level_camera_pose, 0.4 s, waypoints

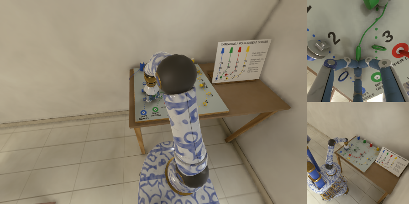R -8 592 500, 3 100 6, 49 4 -87, 0, tips 0 -7 133, 7 4 133, -6 4 133. Base. Head -6 51. Camera 1386, 0 78 62, 100 0 0
R498648375503600506549504413000t500500500i500500500m500500500 B500500500 E500500

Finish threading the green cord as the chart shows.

R506639375497599484579492439000t500503498i496497497m504498497 E501500
